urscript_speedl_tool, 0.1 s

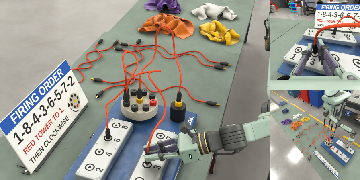R 50 793 813, -93 35 8, 9 2 100, 16. Base. Camera 911, 0 57 82, 100 0 0

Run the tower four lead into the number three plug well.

speedl(in_tool([0.000, 0.000, 0.000, 0.00, 0.00, 0.00]), a=5)
rq_move(254)
set_base([0.000, 0.000, 0.00])
